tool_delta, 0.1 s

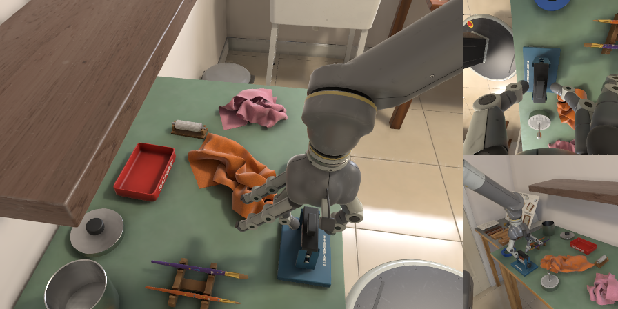R 134 573 366, 1 100 0, -99 1 17, 42, tips 0 -36 176, 30 122 160, 0 30 178, -30 122 160. Camera 677, -1 73 68, 100 2 0

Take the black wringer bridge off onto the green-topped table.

R500500508499501501493t500505499i500502498m500494499r500502498
